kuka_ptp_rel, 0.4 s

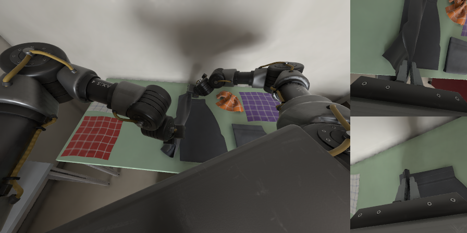R joints 68 51 -94 95 -34 -38 -37, 639 -354 913, 63 -1 -77, -36 -89 -29, 8. L joints 95 -13 -101 120 -70 -24 13, 333 -118 1025, 20 -34 -92, -49 -85 21, 10. Torso joints 833. Base. Head -22 56. Camera 116 -27 1517, 52 -21 -83, -37 -93 0

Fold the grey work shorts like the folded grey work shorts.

R: PTP_REL {A1 -3.70, A2 4.07, A3 -1.43, A4 -0.37, A5 10.72, A6 4.32, A7 -6.47}
R: GRIP(4.2)
L: PTP_REL {A1 -2.85, A2 -4.04, A3 -2.13, A4 -6.02, A5 0.37, A6 0.59, A7 -1.52}
L: GRIP(5.7)
